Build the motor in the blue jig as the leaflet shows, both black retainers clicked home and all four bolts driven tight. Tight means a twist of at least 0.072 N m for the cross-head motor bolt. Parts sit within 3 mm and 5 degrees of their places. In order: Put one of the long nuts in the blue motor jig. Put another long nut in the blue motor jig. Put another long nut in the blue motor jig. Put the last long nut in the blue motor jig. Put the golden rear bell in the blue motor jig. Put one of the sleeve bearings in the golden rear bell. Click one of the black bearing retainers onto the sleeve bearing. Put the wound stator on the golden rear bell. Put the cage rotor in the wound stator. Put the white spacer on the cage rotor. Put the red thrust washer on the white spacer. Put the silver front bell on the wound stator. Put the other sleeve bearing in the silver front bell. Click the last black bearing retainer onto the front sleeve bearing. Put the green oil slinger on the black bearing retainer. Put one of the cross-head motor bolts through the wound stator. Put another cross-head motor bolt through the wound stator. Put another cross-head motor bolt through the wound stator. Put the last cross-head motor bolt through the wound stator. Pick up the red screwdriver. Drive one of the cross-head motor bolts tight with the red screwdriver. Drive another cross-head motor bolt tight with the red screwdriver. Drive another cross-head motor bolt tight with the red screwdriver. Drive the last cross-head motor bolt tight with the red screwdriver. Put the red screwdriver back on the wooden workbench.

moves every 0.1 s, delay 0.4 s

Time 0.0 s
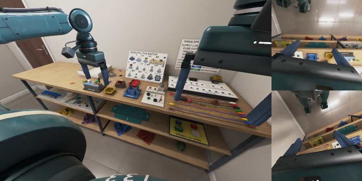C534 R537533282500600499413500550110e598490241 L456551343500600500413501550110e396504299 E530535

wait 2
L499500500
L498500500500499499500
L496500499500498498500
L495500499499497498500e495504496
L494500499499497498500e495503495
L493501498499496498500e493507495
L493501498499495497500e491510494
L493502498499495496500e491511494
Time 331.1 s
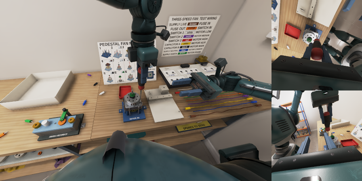C544 R538557312401500484484500599048e632539260 L506556322500600500532500405028e446482281 E490545

L500504500
hold
hold
L501503500501523501500e499504504
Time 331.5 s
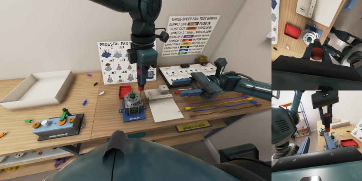C544 R538557312401500484484500599048e632539260 L506557322501600500532500405028e446483281 E490545

L501503499501547500500
L500503499501557500500e489514512
L500503500500558500500
L500503500500557500500e490515512
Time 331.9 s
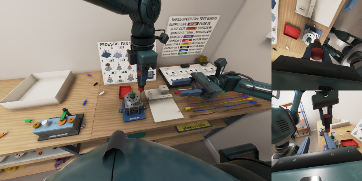C544 R538558312401500484484500599048e632539260 L507558322500600500519500402028e445484282 E490545

L499503499500557500500
L499503499500558499500e490515511
L498503499500558500500
L498503499500558500500e492515510
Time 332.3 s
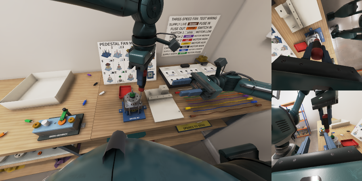C544 R538557312401500484484500599048e632539260 L507558322500600500439500421028e441489287 E490545

L498503500500558500500
L498503500500557500500e494515508
L498503500500557500500
L498503500500558500500e497515508
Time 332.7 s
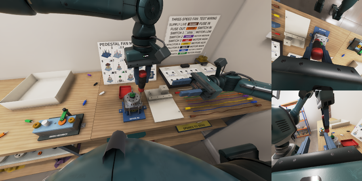C544 R538558312401500484484500599048e632539260 L506558321500600500400500494028e437496292 E490545

L498503501500558500500
L498503501500558500500e498514507
L498503501500557500500
L498503501501557501500e498512505
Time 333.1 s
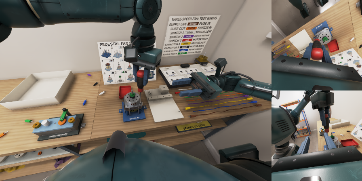C544 R538557312401500484484500599048e632539260 L506558321500600500430500572028e435502295 E490545

L498503502501558501500
L498503502500558501500e500512505
L499503503500558501500
L499503502501558501500e501510504
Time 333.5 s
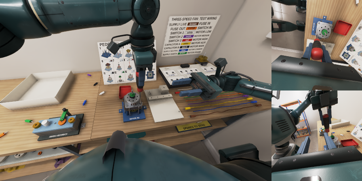C544 R538557312401500484484500599048e632539260 L506558321500600500508500600028e434507297 E490545

L499503502501554501500
L499503501501534501500
L499503501
hold
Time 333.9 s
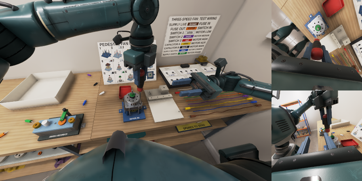C544 R538558312401500484484500599048e632539260 L506558322501600500581500559028e434513299 E490545

hold
L499500501
L499497501501496501500
L498496500500476501500e501491497
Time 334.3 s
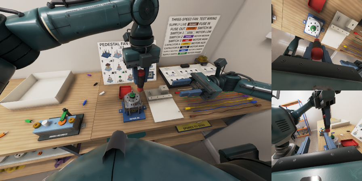C544 R538558312401500484484500599048e632539260 L506558322501600500594499533028e434514300 E490545

L498496499500455501500e502487496
L500498498500446501500e502488496
L500499499500444501500
L500500498500443500500e500490496
L501500498500443500500e500487494
L501500498499444500500
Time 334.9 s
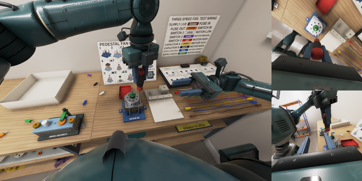C544 R538557312401500484484500599048e632539260 L505557322500600500571500571028e434510298 E490545

L501500499499444500500e502487494
L502500500500443500500
L502499499500443500500
L501500499500443500500e503486493
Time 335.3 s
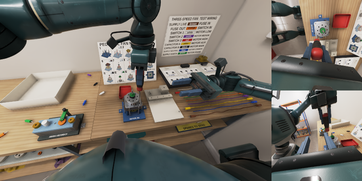C544 R538557312401500484484500599048e632539260 L505557321499600500493500600028e434505296 E490545

L501500500500443500500
L502500500500443500500e505486492
L502500501499444500500
L501499501500444500500e507485490
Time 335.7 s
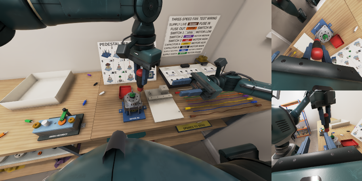C544 R538557312401500484484500599048e632539260 L506557321500600500420500560028e436499293 E490545

L501500501500443500500
L501500501500443500500e508485489
L500500502500443500500
L500499501500443500500e510485488
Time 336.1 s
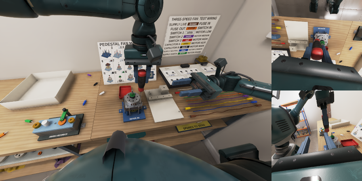C544 R538558312401500484484500599048e632539260 L507557321500600499402499480028e438493290 E490545

L500500501500443500500
L500500501500444500500e512486487
L499500501499448500500
L499503501500467500500
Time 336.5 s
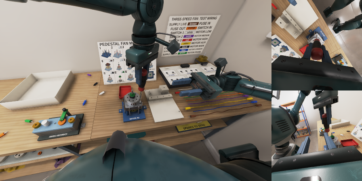C544 R538557312401500484484500599048e632539260 L507557322500600500451500413028e442487285 E490545

L500506500500488500500
L500505500
hold
hold
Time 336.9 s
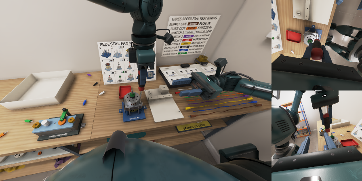C544 R538557312401500484484500599048e632539260 L506557322500600500527500404028e446483281 E490545

L500503500501524500500e496505505
L500503500501548500500
L500503500500557500500e488514514
L500500501500496500500
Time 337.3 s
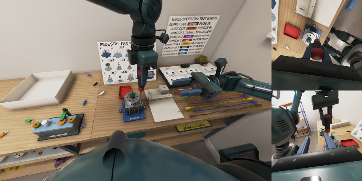C544 R538557312401500484484500599048e632539260 L506558322500600500532500405028e446483281 E490545

hold
hold
L500500500
hold
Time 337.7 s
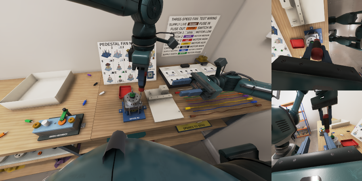C544 R538558312401500484484500599048e633539260 L507558322500600499492499400028e444485284 E490545

hold
L499501500501509500500
L499503500501520500500
L499503500500517500500
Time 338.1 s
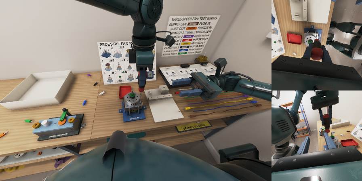C544 R538558312401500484484500599048e632539260 L507558322500600500503500400028e444485283 E490545

L499503501500508500500
hold
hold
L500496500e502497496
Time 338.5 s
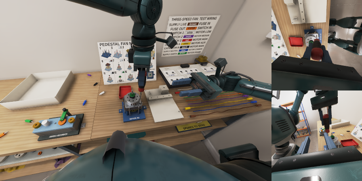C544 R538557312401500484484500599048e632539260 L507558322501600500484500401028e443486285 E490545

L500488500e502494494
L498477500501499501500e500492492
L494472498501497500500e496491491
L484481497500497500500e487492491
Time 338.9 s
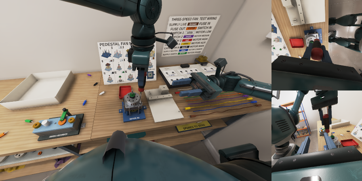C544 R538557312401500484484500599048e632539260 L506558322501600500482500402028e443486284 E490545

L474490496499497500500e478492491
L469497498499497500500
L468499503500497500500
L473500513500497500500
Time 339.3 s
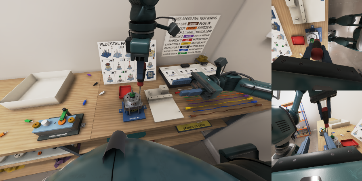C544 R538557312401500484484500599048e632539260 L503548321500600501485501401028e440482281 E490545

L480500522500497500500
L487501529500497501500
L493504530500497501500
L497510523500497500500e509509510
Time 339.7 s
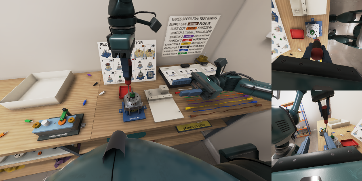C544 R538557312401500484484500599048e633539260 L490547323501600500490500401028e430482279 E490545

L498515515500497500500
L499514507501498500500
L500510502
L500505499
